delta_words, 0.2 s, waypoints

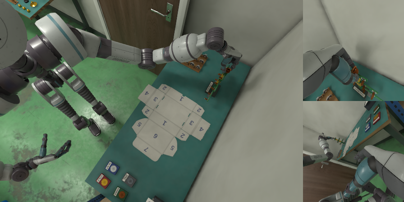R -595 1098 143, 25 3 97, 93 26 -25, 119, tips 21 -14 152, 30 130 154, 6 130 155. L 450 901 528, 11 94 -31, -94 0 -34, 14, tips 22 -31 154, 24 -75 155, 9 -56 79. Base. Camera 1183, 0 94 34, 100 0 0

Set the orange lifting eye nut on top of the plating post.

R right 0t500500500i500500500m500500500 L right 2 down 1 near 1 tipnear 1 cw 20 close 14t500489498i501510497m500500500 B500500500
